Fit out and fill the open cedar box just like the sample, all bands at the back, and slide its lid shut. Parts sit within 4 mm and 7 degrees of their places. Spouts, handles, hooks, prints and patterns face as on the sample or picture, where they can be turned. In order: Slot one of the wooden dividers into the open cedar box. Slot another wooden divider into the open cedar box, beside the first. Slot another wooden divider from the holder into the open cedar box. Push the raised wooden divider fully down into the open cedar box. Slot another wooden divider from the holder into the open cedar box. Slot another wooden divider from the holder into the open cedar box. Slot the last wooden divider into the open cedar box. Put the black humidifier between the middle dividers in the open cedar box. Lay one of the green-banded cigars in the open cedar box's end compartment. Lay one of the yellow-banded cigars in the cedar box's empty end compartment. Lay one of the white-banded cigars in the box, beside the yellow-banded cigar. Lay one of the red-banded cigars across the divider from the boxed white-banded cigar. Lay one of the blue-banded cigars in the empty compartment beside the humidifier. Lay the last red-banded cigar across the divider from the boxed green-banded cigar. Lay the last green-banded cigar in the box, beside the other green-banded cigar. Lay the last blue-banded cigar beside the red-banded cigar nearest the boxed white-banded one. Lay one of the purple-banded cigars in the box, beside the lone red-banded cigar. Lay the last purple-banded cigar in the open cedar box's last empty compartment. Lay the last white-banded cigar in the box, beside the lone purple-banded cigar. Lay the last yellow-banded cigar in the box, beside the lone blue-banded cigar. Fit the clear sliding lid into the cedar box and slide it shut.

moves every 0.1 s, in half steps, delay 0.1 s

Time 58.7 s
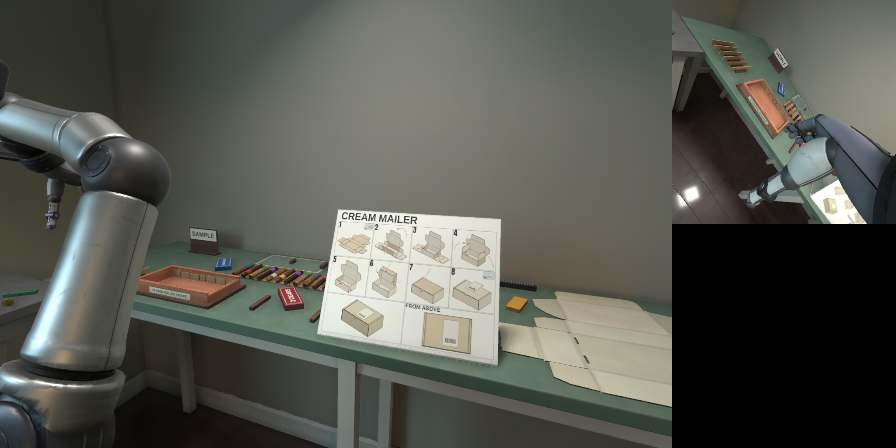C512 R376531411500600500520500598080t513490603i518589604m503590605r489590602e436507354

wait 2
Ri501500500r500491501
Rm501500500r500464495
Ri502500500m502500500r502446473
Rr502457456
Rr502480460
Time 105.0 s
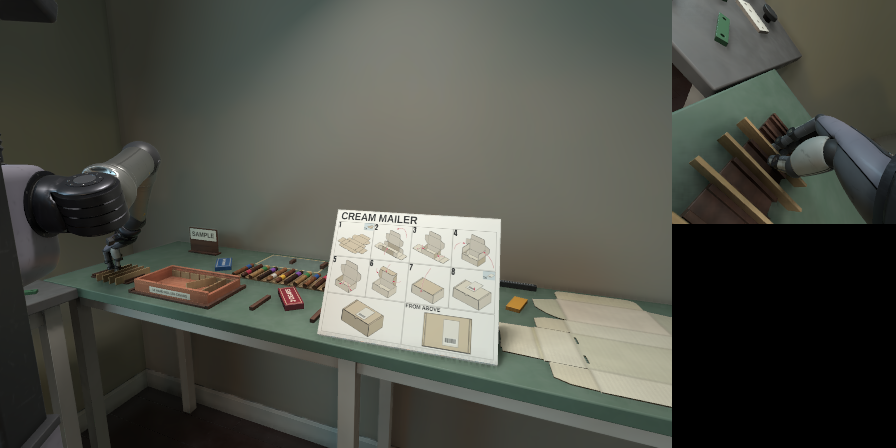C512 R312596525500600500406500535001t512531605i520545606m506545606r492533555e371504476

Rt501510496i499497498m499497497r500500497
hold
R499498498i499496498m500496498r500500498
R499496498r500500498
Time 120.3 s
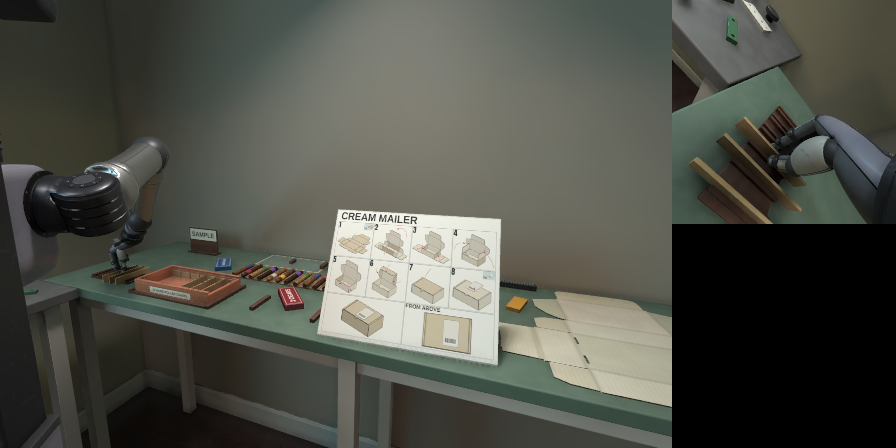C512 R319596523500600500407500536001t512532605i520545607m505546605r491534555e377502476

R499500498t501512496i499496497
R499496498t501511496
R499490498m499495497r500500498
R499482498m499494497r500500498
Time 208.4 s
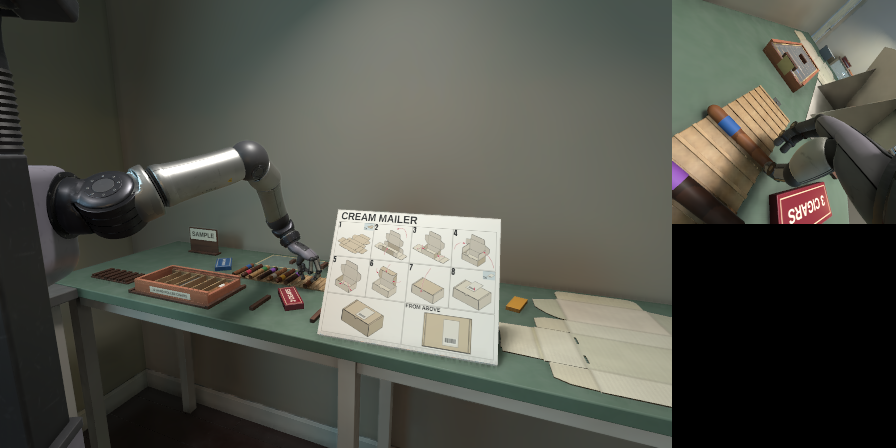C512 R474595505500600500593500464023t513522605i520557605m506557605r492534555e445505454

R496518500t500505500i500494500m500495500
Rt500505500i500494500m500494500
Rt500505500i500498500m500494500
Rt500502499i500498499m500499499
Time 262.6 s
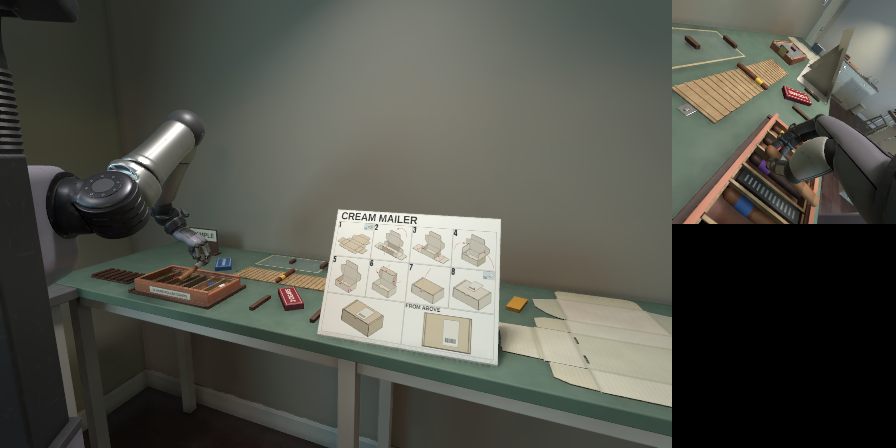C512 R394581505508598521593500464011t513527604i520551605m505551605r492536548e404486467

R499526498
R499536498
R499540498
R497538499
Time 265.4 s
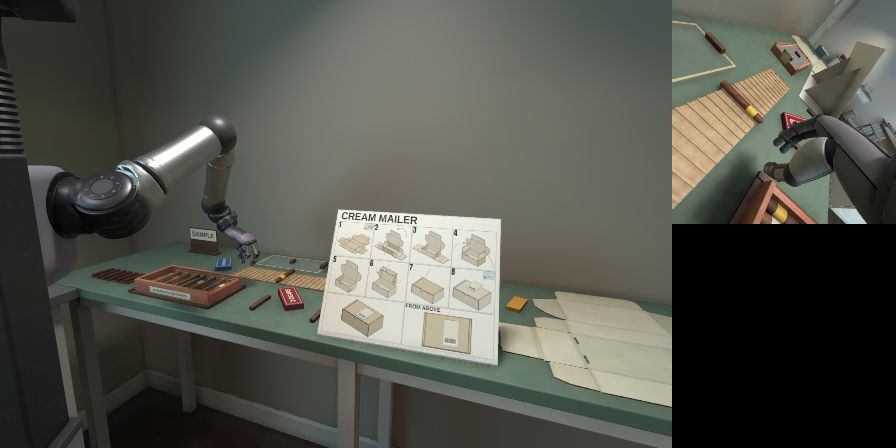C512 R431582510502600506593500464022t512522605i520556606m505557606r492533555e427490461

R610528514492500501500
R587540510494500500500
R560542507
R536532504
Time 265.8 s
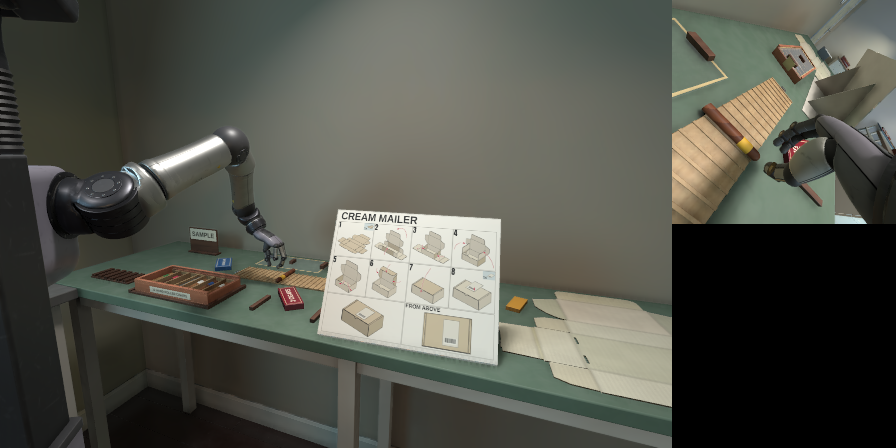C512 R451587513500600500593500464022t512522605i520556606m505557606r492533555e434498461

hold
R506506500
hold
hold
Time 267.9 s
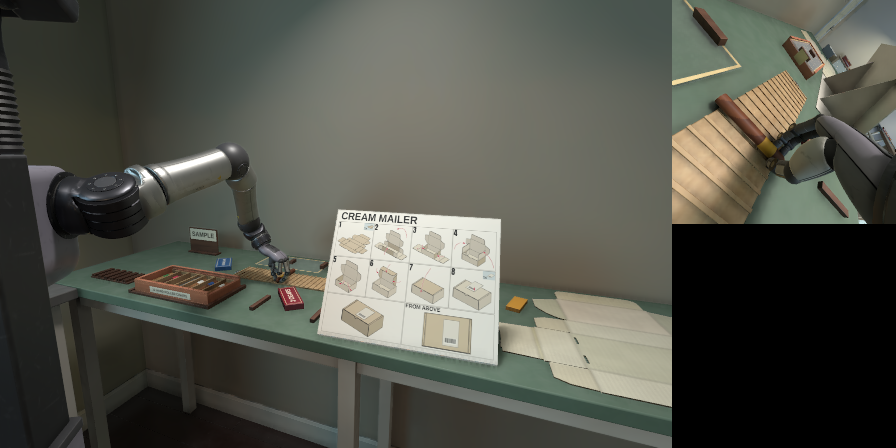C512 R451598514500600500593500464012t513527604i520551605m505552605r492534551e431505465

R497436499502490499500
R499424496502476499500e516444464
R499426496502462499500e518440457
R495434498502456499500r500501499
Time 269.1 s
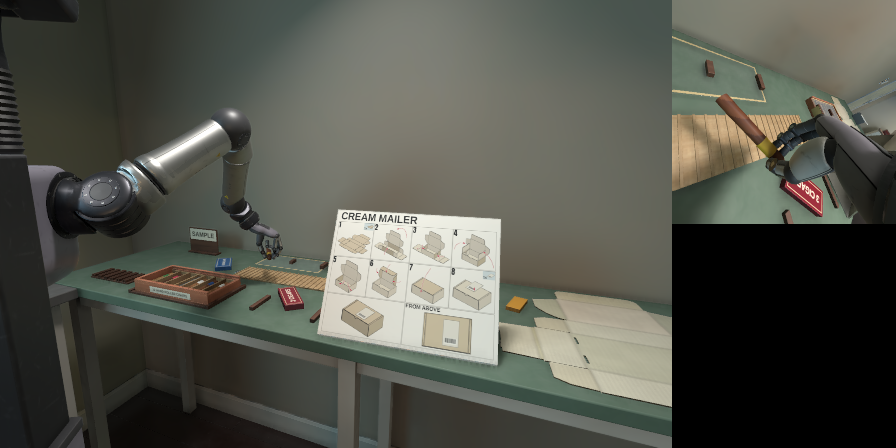C512 R442579514502600504595497530011t513527604i520551605m505551605r492535549e437486450

R449498496503450497500
R451500495503452497500
R450498497503452497500
R450498497502452495500
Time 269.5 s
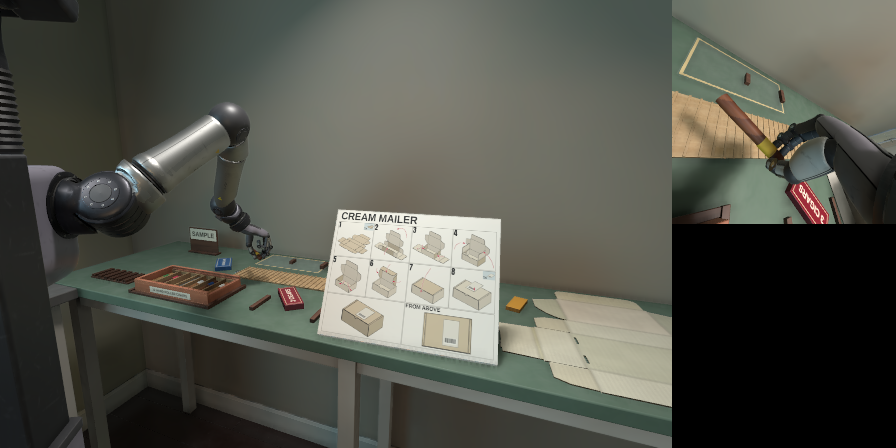C512 R435579513502600506585495553011t513527604i520551605m505551605r492535549e437484448

R452498497502452495500
R451500495502452495500
R451500495500452496500t500506499i499496499
R451498495500452496500
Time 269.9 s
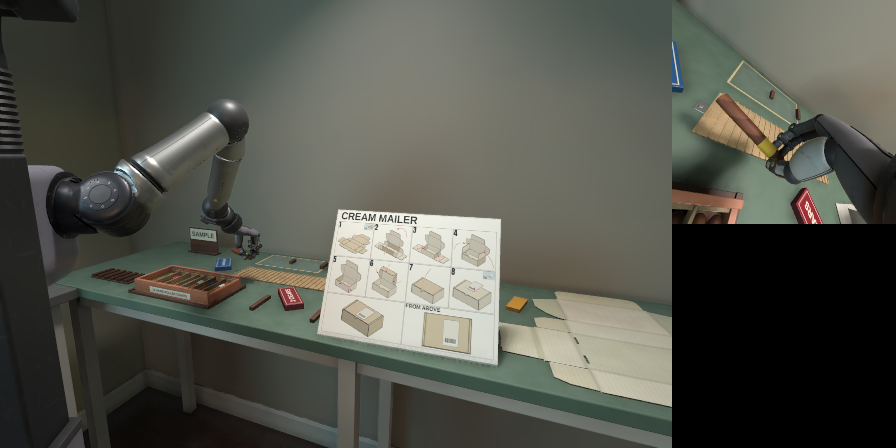C512 R426579513503600508564491577012t513527604i520551605m505551605r492535549e437483447

R450498497502452495500
R450498497502452495500e512504491
R449500496502452495500
R451498495502452495500
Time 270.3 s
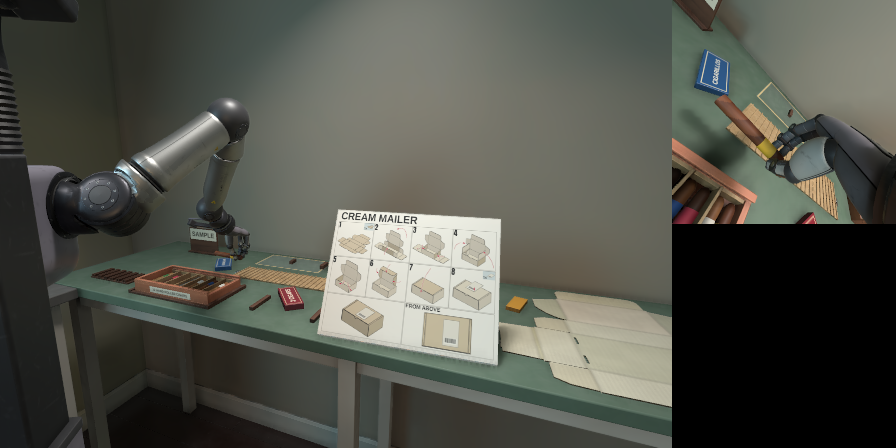C512 R418579513504599510539489591012t513526604i520551605m505551605r492535549e438483445

R451498495502452493500
R451498495500450494500
R449498496500450494500
R450498497502452493500
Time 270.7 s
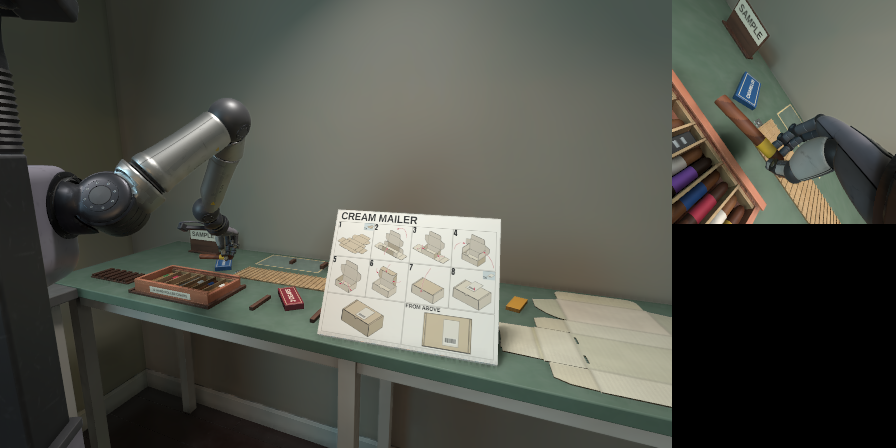C512 R411579512505599512515488598012t513526605i520551605m505551605r492535549e438482445

R452498497502452493500
R452500497502452493500
R452500497502452493500
R451500495501452491500e498504507
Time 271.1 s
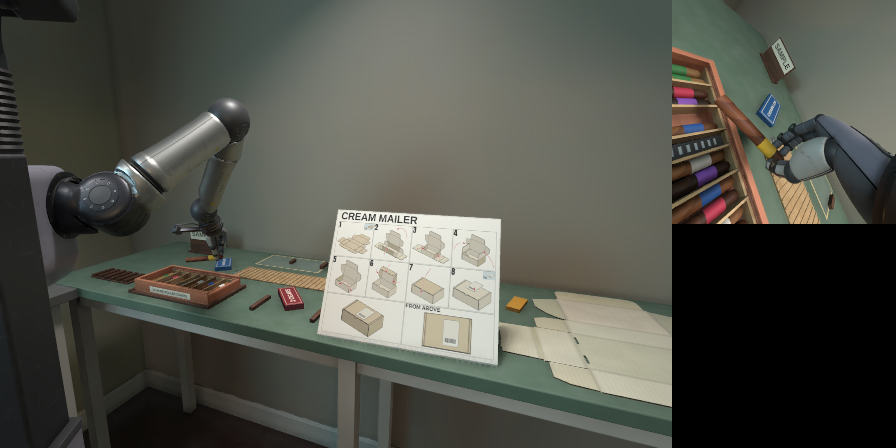C512 R403579512505599514486487598012t513526605i520551605m505551605r492535549e438482445

R451498495499452492500e495502508
R449498496499452492500
R450498497501452491500
R450498497501452491500
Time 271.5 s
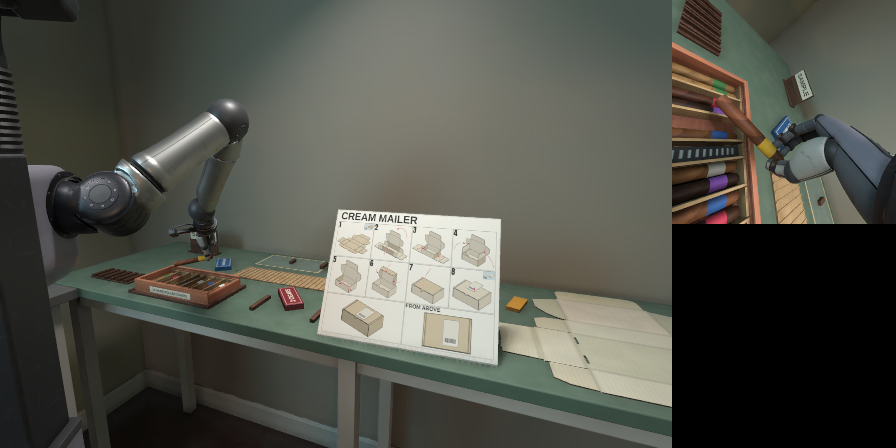C512 R394579511506599516456489589012t513526605i520551605m505551605r492535549e436482448

R452500497501452491500
R452500497499452492500
R452500497499452492500
R454502496499452492500
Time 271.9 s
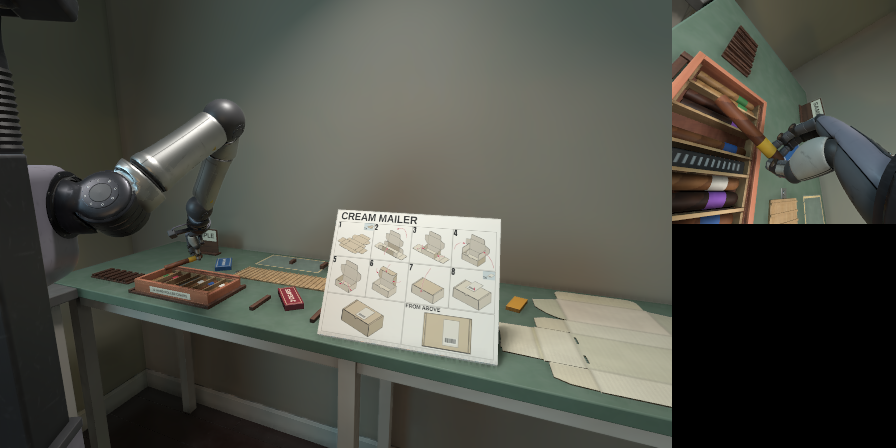C512 R387579511507598517435491575012t513526605i520551605m505551605r492535549e434482450

R460504496501452491500t500507498
R466508496500454489500
R475510497500454489500
R482510496500452489500
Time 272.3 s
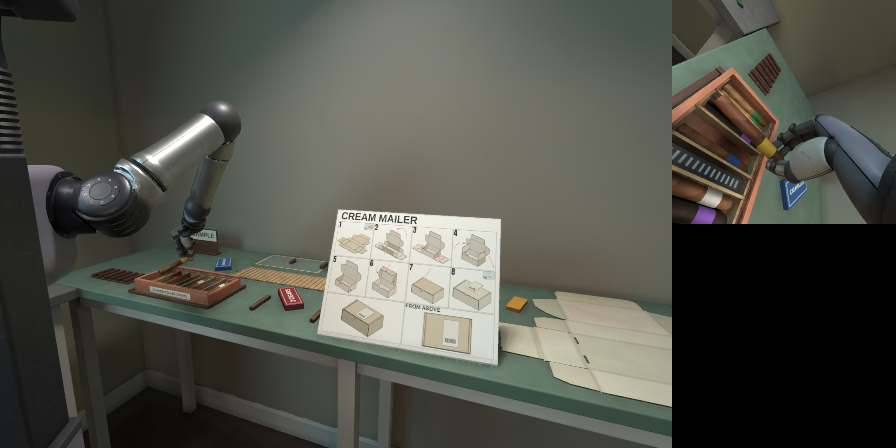C512 R380580511507598519416496555011t512527604i520551605m505551605r492535549e431483453

R489506498499460492500
hold
hold
hold
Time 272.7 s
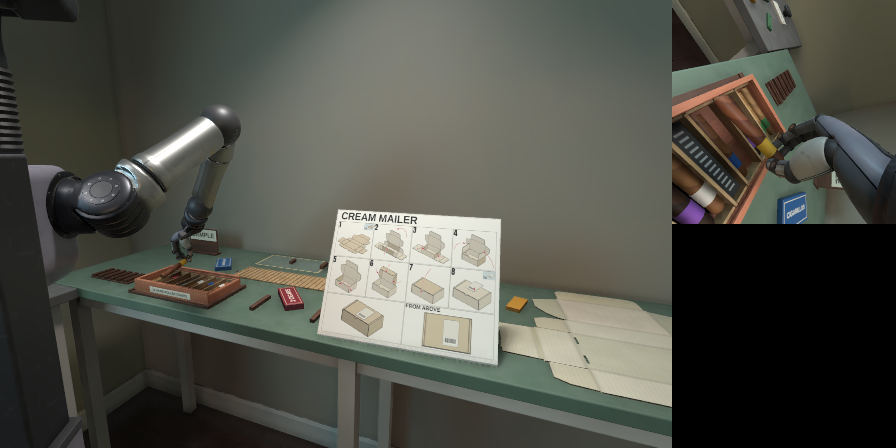C512 R379581511507598520407500536011t512527604i520551605m505551605r492535549e430485455

hold
R497512499
R496526500
R496536500
R498538501
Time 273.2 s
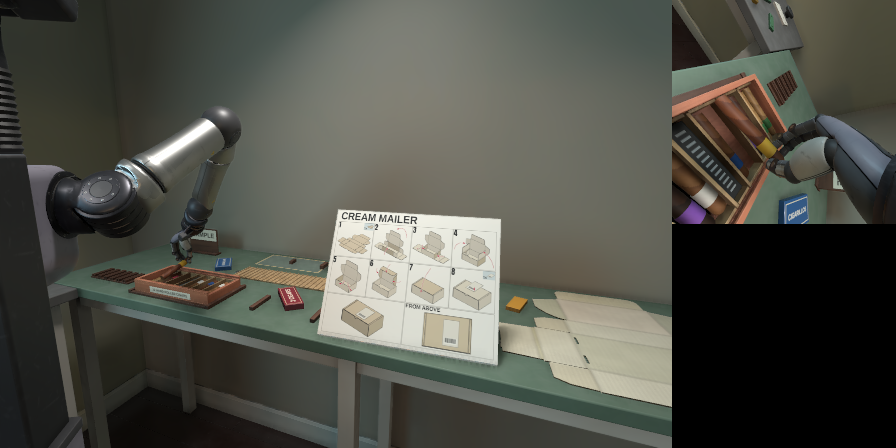C512 R378584511507598520407500536011t512527604i520551605m505551605r492535549e430487457

R500538500
R499534498t500505499i499497499m500498499
R499526498t500502500i500499500m500499500
R497514499t500499500i500501500m500501500
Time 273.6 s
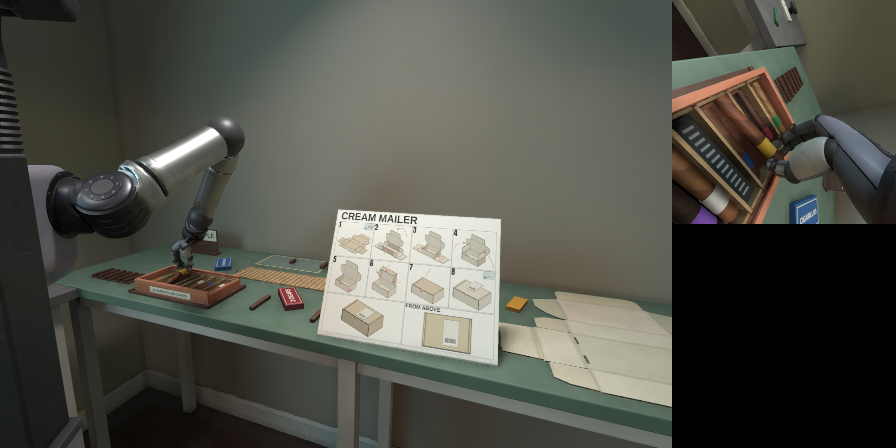C512 R379589511507598520407500536012t512527604i520551605m505551605r492535549e431491459

R497506499t500498500i500502500m500502500
Rt500497500i500504500m500504500
Rt500497500i500504500m500504500
Ri500504500r500499502
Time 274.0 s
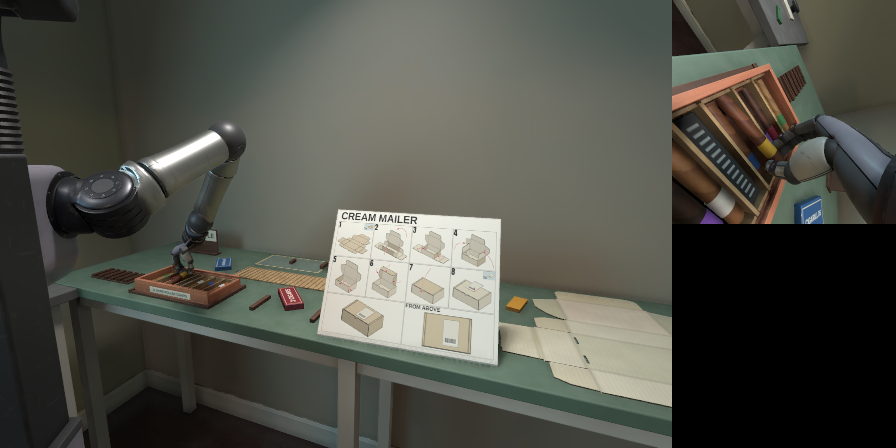C512 R378591511507598520407500536016t512524605i520553605m505553605r492535549e432493460

Ri500502500r500499504
Rt501500500r500499505
R497496499r500499504
R497492499r500500503
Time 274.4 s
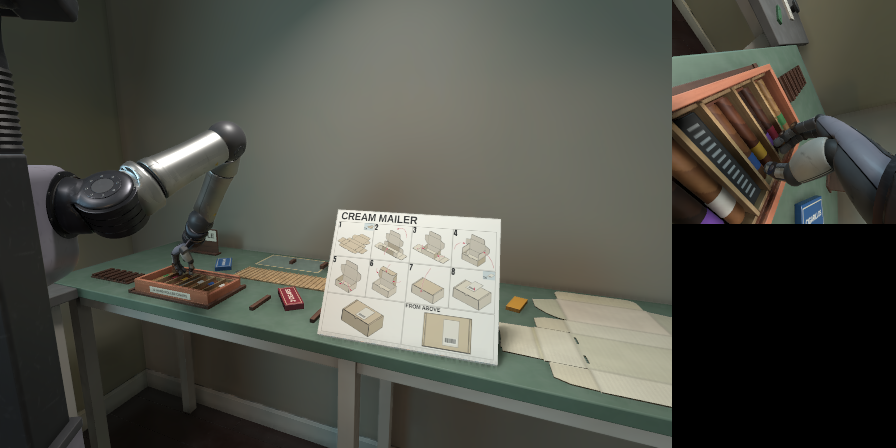C512 R378592511507598520407500536021t512522605i520556605m505556606r492534553e432493460

R499484498r500500502
R499474498
R499462498
R497450499
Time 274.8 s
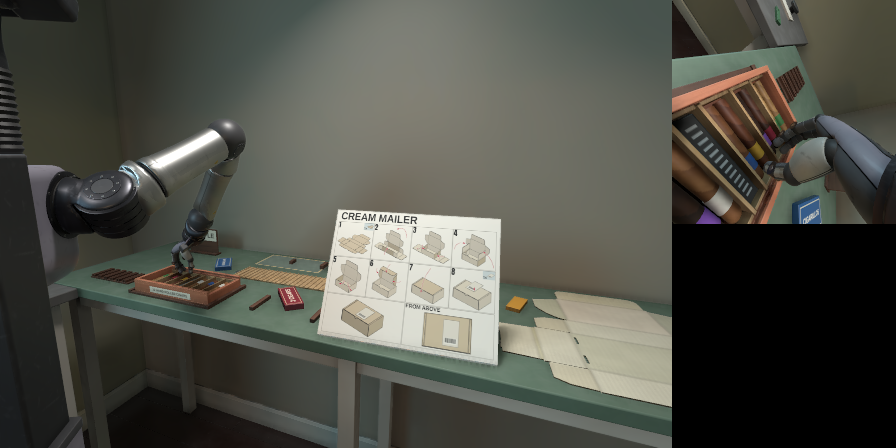C512 R379589511507598520407500536021t513522605i520556605m505556606r492534555e431491459

R497448499
R497454499
R499466498
hold
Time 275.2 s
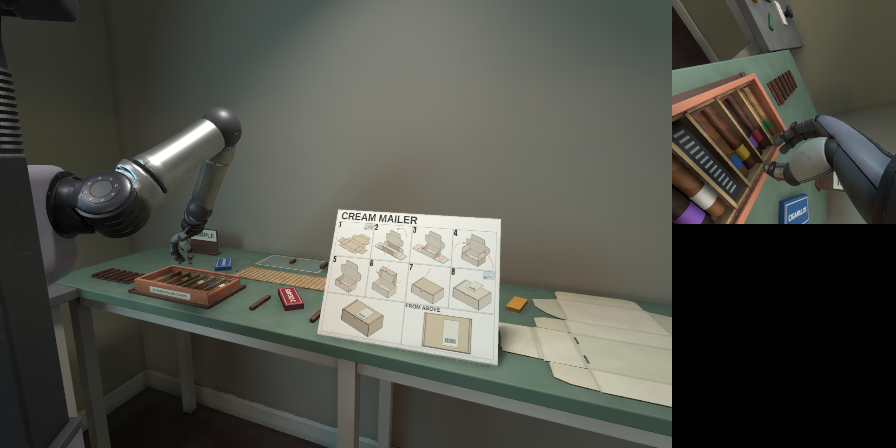C512 R378581511507598520407500536021t513522605i520556605m505556606r492534555e430484455

hold
hold
hold
B501499500
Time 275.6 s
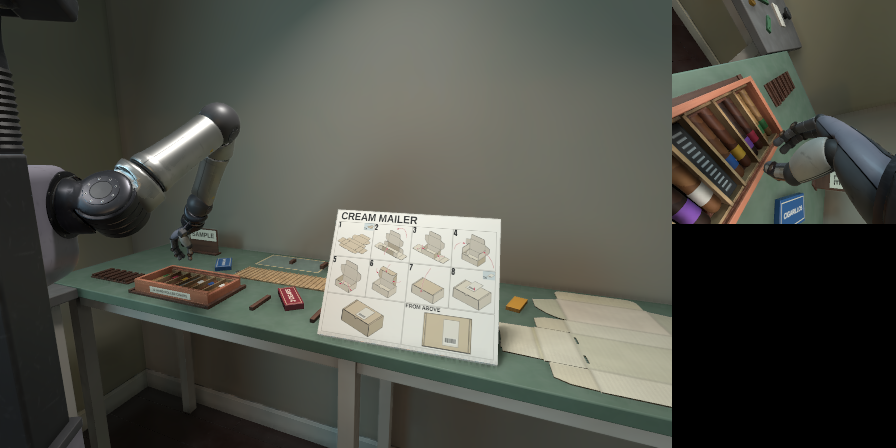C512 R379579511507598520407500536021t513522605i520556605m505556606r492534555e430484454

B505494500
B513485500
B523475500
B532466500
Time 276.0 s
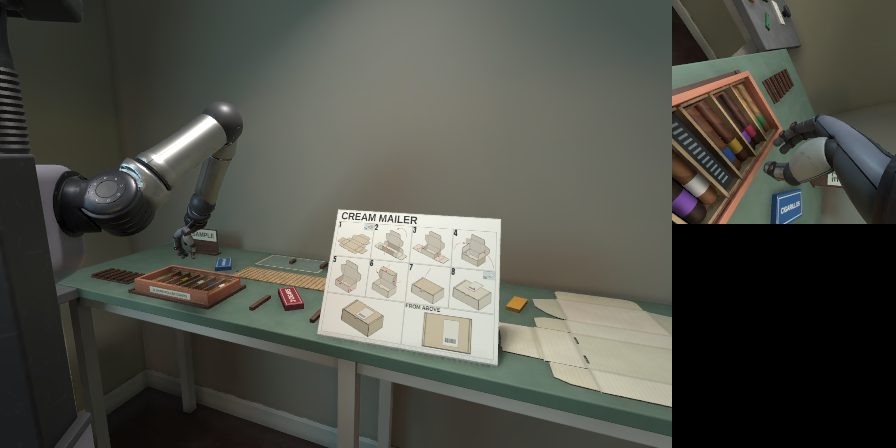C512 R381579514508598521407500536021t513522605i520556605m505556606r492534555e432484457

R503504507 B538460499
B540457499
B540457499
B537460500
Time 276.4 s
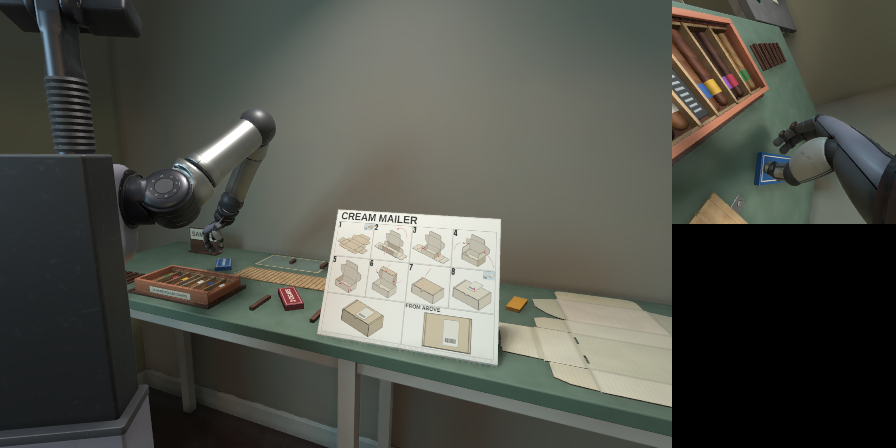C512 R397580534507598520407500536021t513522605i520556605m505556606r492534555e446484475

B532466500
B524474500
B516483500
hold
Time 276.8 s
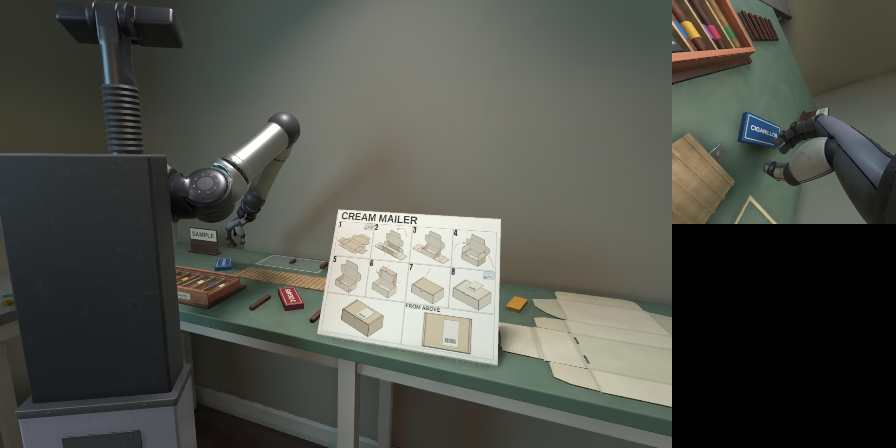C512 R410580550507598520407500536021t513522605i520556605m505556606r492534555e460483493

hold
hold
hold
hold
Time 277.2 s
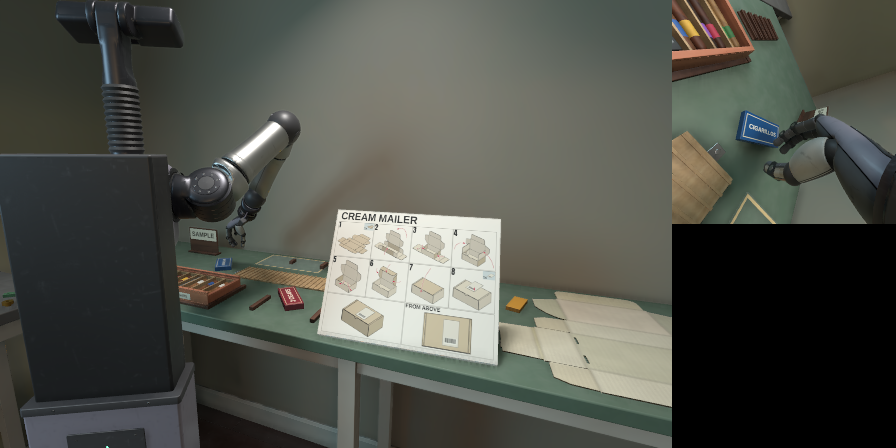C512 R409579549508598520407500536021t513522605i520556605m505556606r492534555e460483493

hold
hold
hold
R516500503498500501500
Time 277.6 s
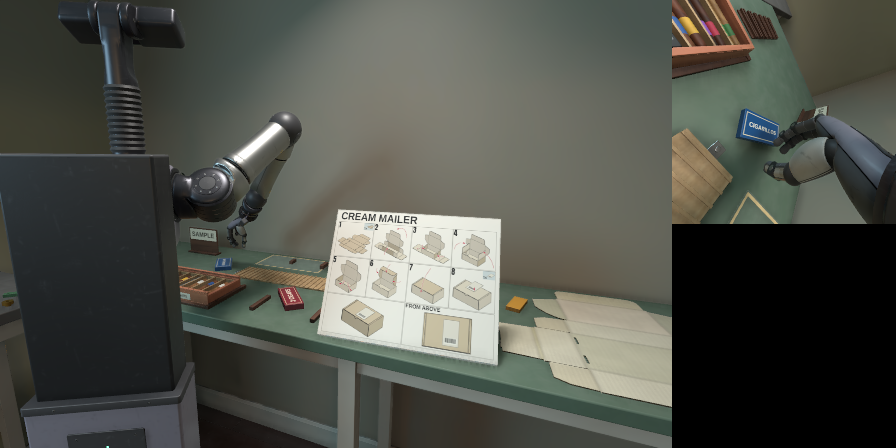C512 R410579550507598520407500536021t513522605i520556605m505556606r492534555e461484493

R537500512494500502500
R569502523491500504500
R593504531487500505500
R610506538485500506500
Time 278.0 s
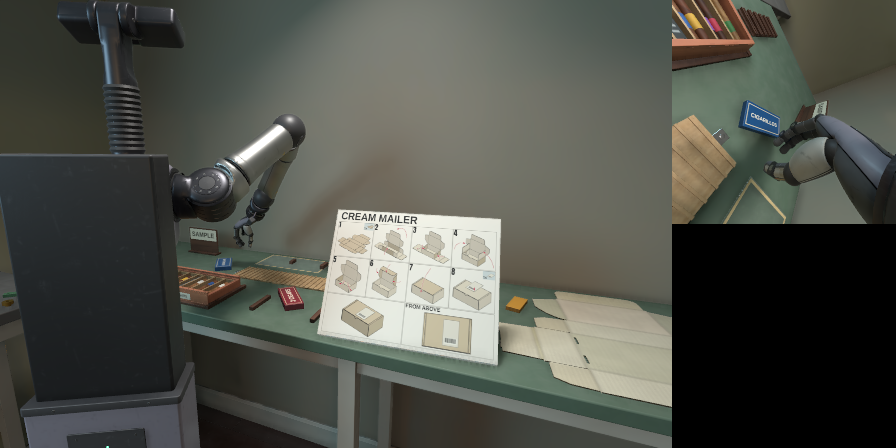C512 R417580552506598517407499536021t513522605i520556605m505556606r492534555e464485493

R619506538483500506500
R622508542482500504500
R622512540481498505500
R612526537484498504500
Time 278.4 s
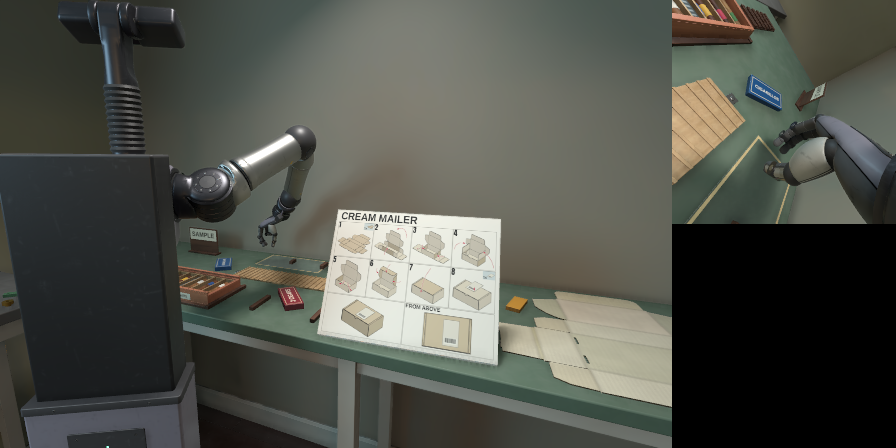C512 R439582560502600505407500536021t513522605i520556605m505556606r492534555e471495492

R599540531489500504500
R575548523
R551544515
R526528507
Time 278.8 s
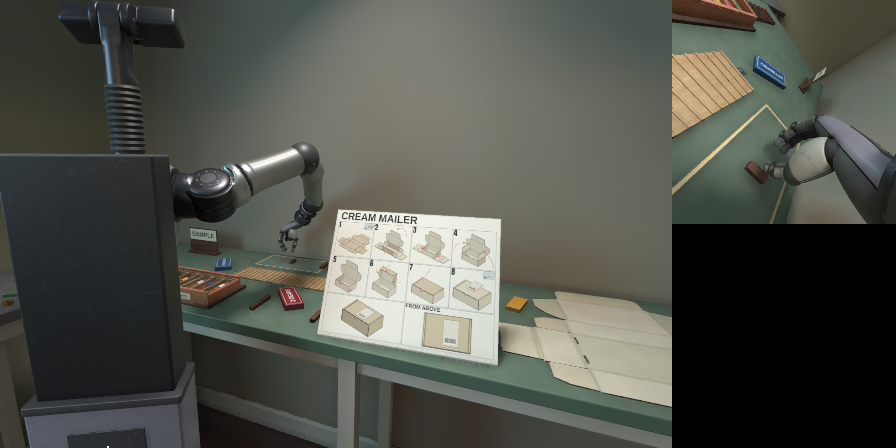C512 R453588564500600500407500536021t513522605i520556605m505556606r492534555e472503496

hold
hold
hold
hold
R497514499499500498500
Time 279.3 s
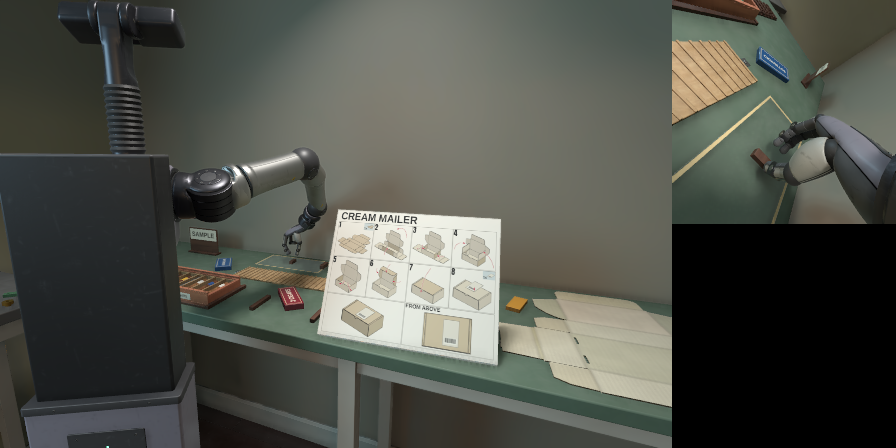C512 R455591565500600500407500536021t513522605i520556605m505556606r492534555e473507497

R496528501497500497500
R496536501
R498536501t500505500i500495500m500495500
R497526499t500506500m500494500
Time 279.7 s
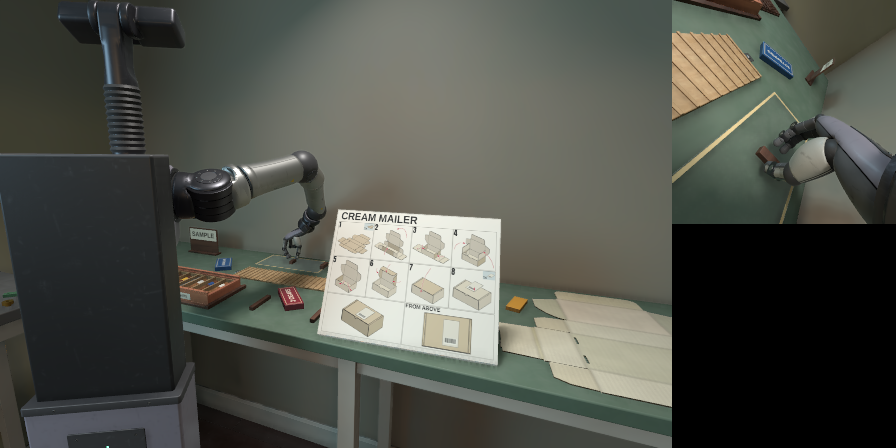C512 R455596565501600499407501536019t513523605i520555606m505555606r492534555e471510499

R497516499t500506500i500494500m500494500
Rt500505500i500494500m500494500
Rt500501500i500494500m500496500
Rt500502499i500498499m500498499
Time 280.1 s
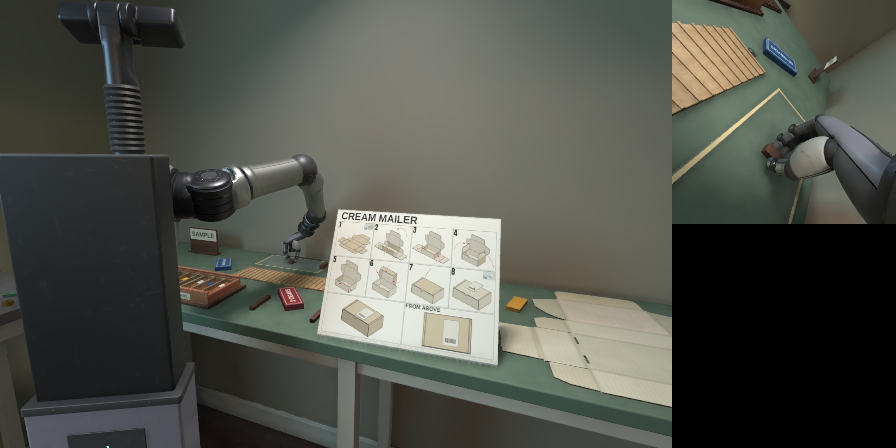C512 R455598565501600499407501536010t513527605i520550606m505550606r492534555e471511500

Rt501508498i499498499m500497498r500500499
Rt501513496i499497498m500496497r500500497
Rt501514495i499495498m500495497
Rt501513496
R499496498t501512496r500500498
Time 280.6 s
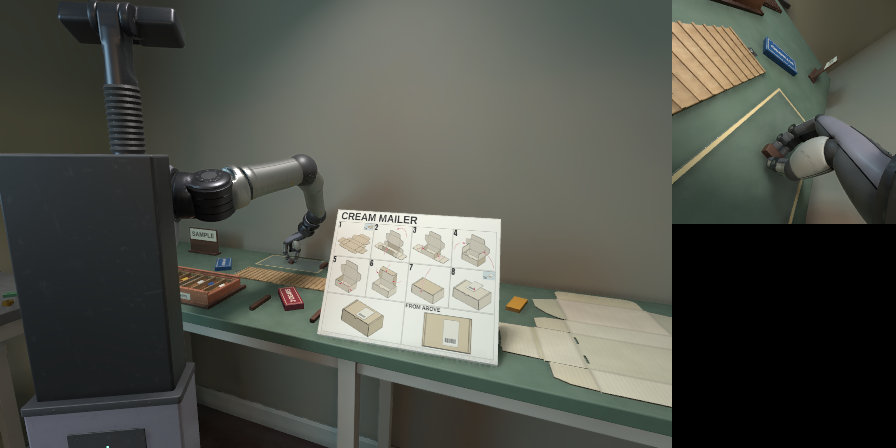C512 R455598565501600499407501536008t513529604i520549605m505549605r492534553e471511500

R499492498r500500498
R499486498
R497474499r500500498
R497460499
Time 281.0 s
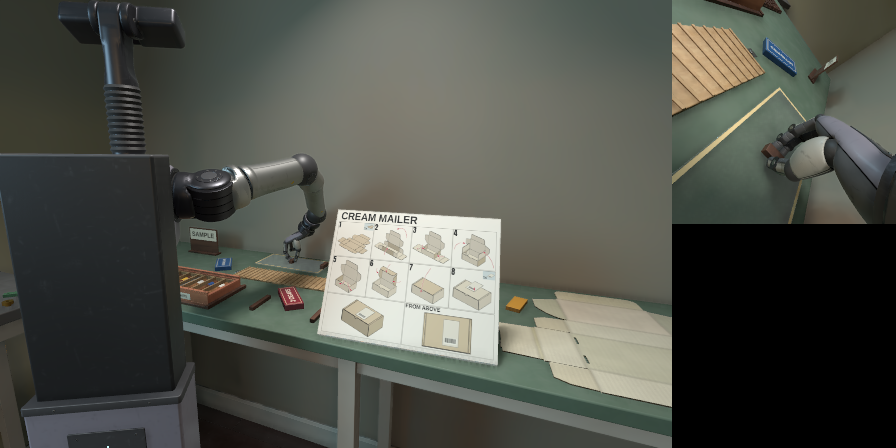C512 R455597565501600499407501536008t513529604i520549605m505549605r492534551e471511500

R497444499
R499424498r500501498
R499418498
R497426499e496456484
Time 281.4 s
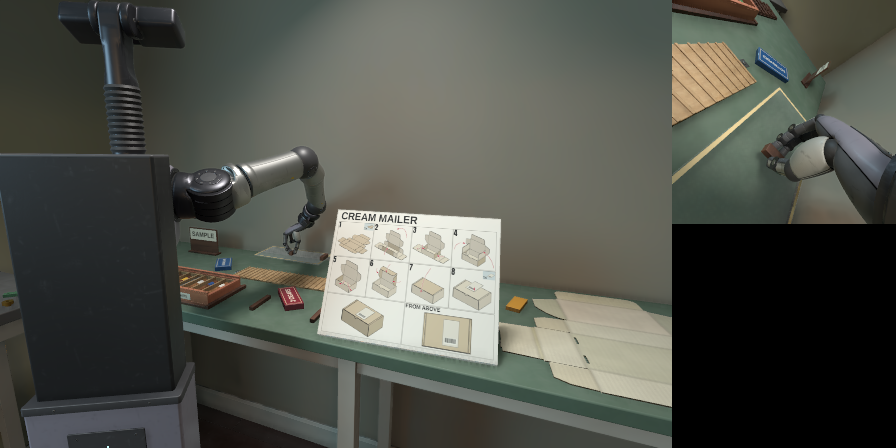C512 R455586565501600499407501536008t513529604i520549605m505549605r492535548e472504496

R497448497
R497470499i499494498r500501499
hold
hold
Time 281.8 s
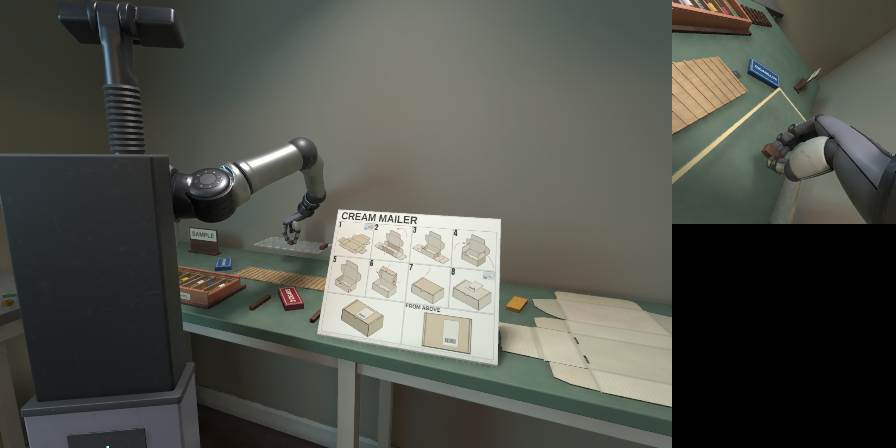C512 R455579565501600499407501536008t513529604i520549605m505549605r492536547e471500495

hold
hold
B497502500
B489506500
B477512500
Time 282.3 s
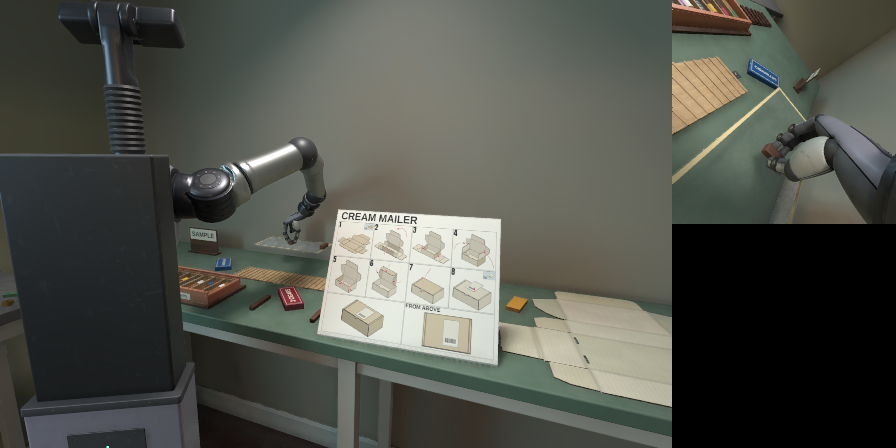C512 R455580565501600499407501536008t513529604i520549605m505549605r492536547e471500495

B466519500
B457524500
B450528500
B447529500
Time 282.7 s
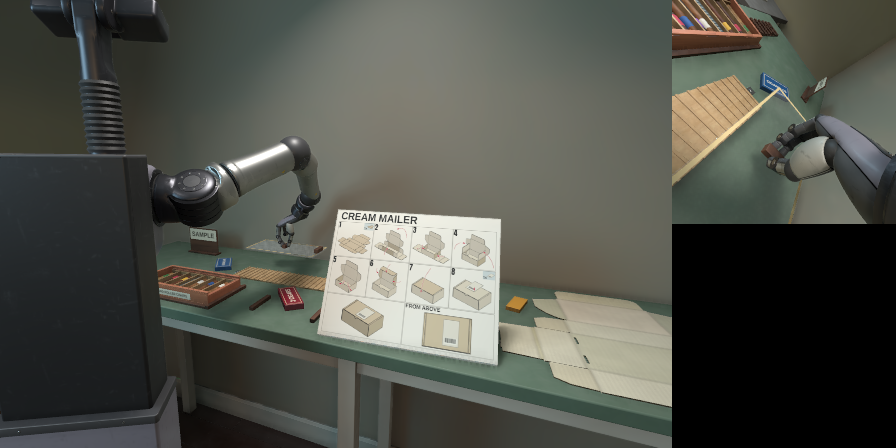C512 R449579550501600499407501536008t513529604i520549605m505549605r492536547e466499480

B447530500
B449528500
B454526500
B461521500
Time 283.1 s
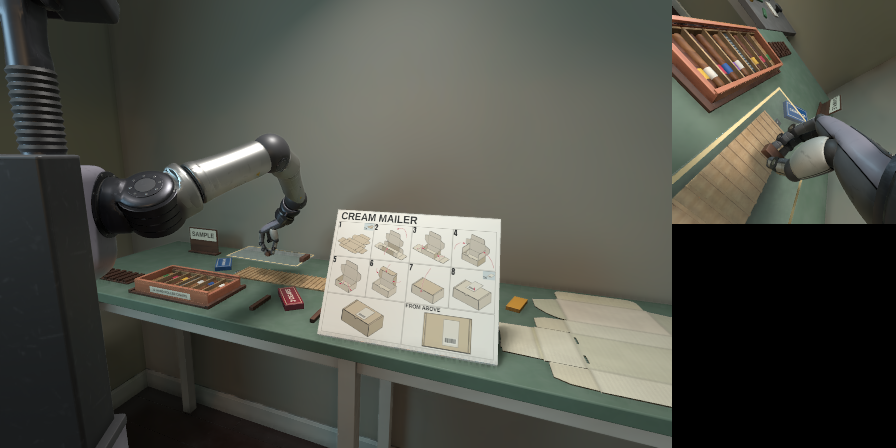C512 R440579525501600499407501536008t513529604i520549605m505549605r492536547e457500455

B471516500
B482510500
hold
hold
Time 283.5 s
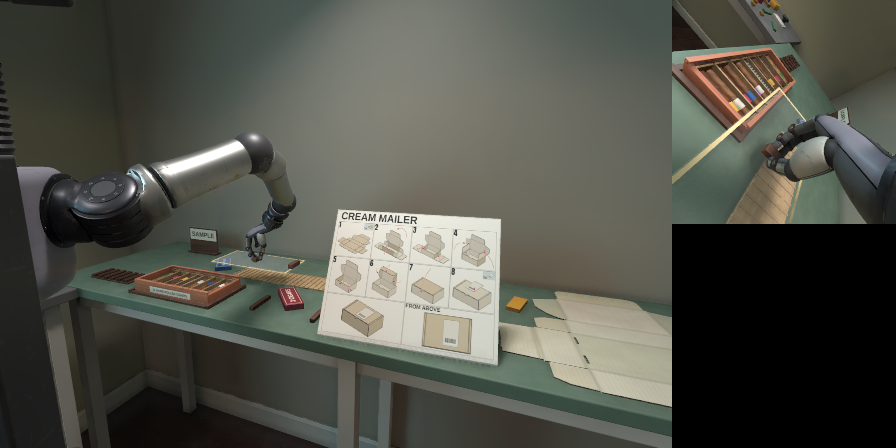C512 R435579510501600499407501536008t513529604i520549605m505549605r492536547e451500441

hold
hold
hold
hold
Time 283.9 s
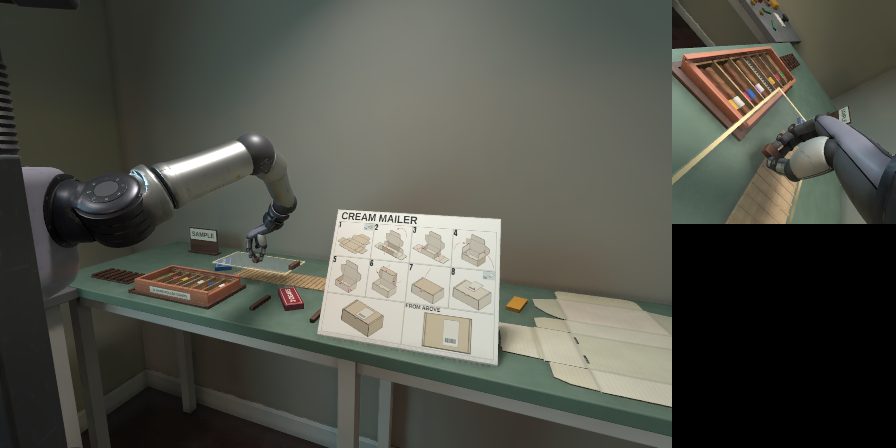C512 R435580511501600499407501536008t513529604i520549605m505549605r492536547e451500441

hold
hold
R507500480500502500500t502512496m499495498
R518500457499506498500
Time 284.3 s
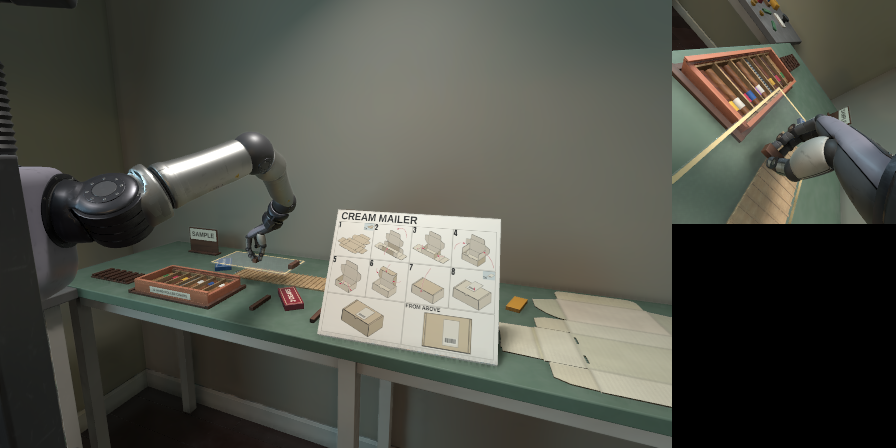C512 R435579511501600499407501536008t513529604i520549605m505549605r492536547e451500441

R531502424499512498500
R541504399499514496500
R547506380499516496500
R548510373499516498500e537460400
